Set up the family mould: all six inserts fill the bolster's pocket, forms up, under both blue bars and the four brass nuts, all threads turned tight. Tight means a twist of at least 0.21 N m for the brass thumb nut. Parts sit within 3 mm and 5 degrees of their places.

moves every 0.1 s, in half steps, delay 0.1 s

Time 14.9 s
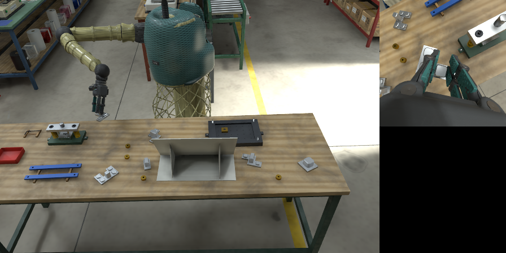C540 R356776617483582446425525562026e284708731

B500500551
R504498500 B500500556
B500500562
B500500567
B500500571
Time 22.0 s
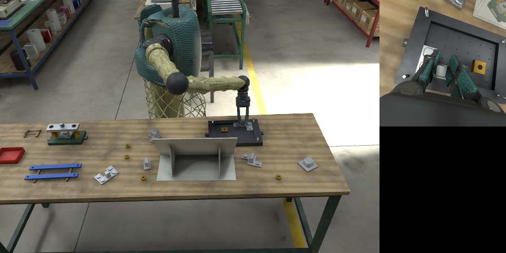C540 R570805618500582443400500500026e477715586

hold
hold
hold
hold
R501498502
R502498503
hold
hold
R501498502
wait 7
R501500502500500500510
hold
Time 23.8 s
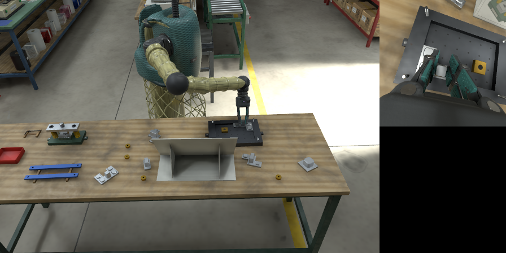C540 R570805618500582443400500500026e477715586

hold
hold
hold
hold
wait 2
R497500499
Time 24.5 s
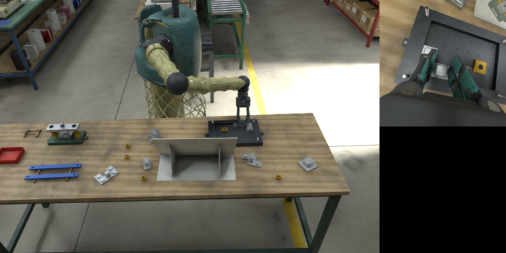C540 R570806618500582443400500500036e477715586

hold
hold
R501494502
R501474502
R500450500502494499500
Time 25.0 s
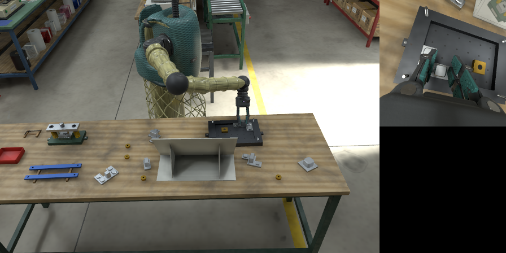C540 R570805618500582443400500500036e477715586

R493434490508466497500
R484430479512438497512
R472444468510424493500
R468460461505420490500
R469474463501432487500e345506486
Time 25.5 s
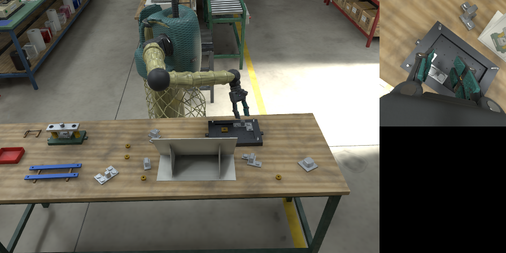C540 R566789613526585455410505456048e455705582

R472478468498450489500e377514494
R484488482498472494500
R494496494
hold
hold
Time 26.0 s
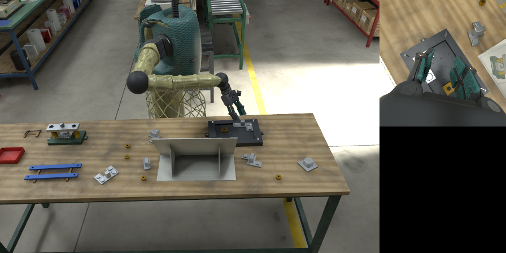C540 R561786608544583465428509431048e429707580

R500500500
B500500494
B500500484
B500500472
R497498499 B500500461
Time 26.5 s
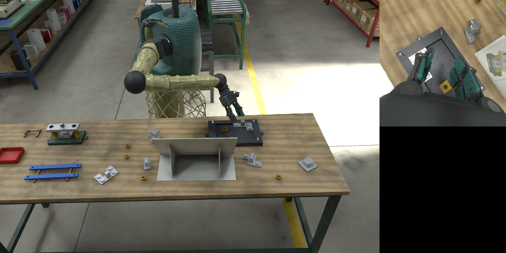C540 R556786605542583464426509434048e425707581

B500500450
R497500499 B500500440
B500500433
R498498501 B500500427
R498498501 B500500424
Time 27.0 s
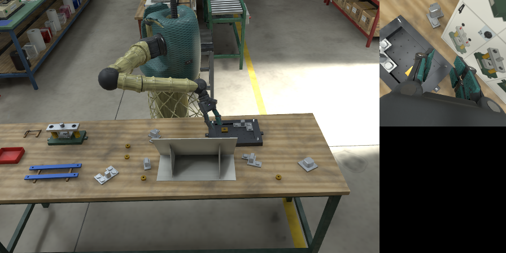C540 R521786588534583456413509451048e391707591

B500500422
B500500423
B500500425
B500500429
B500500437
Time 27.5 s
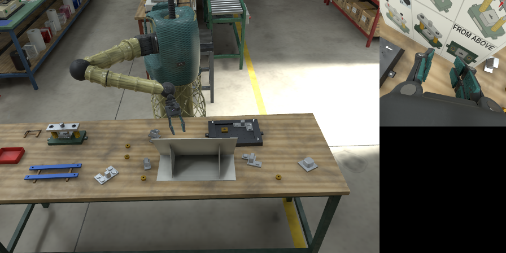C540 R469786578520583448403509477048e345707618

B500500446
B500500455
R504500500 B500500466
R504500500 B500500477
R504500500
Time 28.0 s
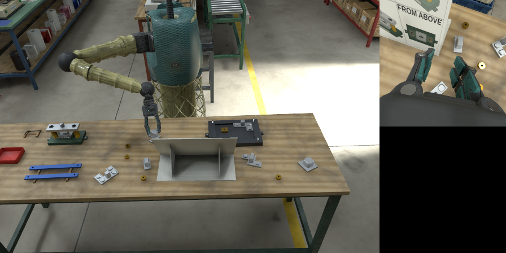C540 R438786579511583445401510494048e321707643

R506500501
hold
hold
R500498500
hold
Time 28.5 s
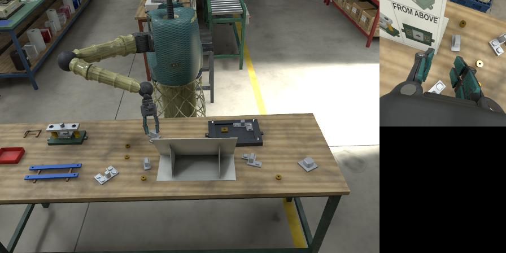C540 R437786580510583445401509495048e319707645

hold
hold
hold
hold
R496496527502486503500
R491492556504468507500
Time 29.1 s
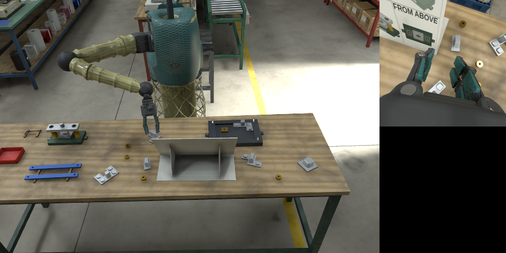C540 R437786579511583445401509495048e319707645

R483494580504446509500
R480502591505428511500
R484522589501418509500e436500575
R488544584498414504500e453478566
R491556560496428500500e473476543
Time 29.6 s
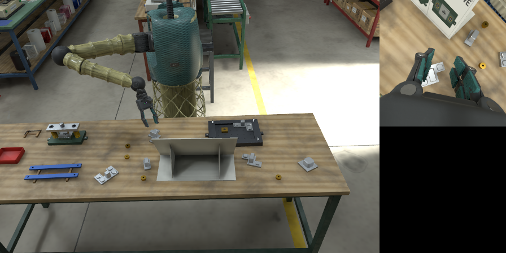C540 R433786599529586458416502446048e306705660

R495558532496448498500
R498544511499470498500
R499520503
hold
hold
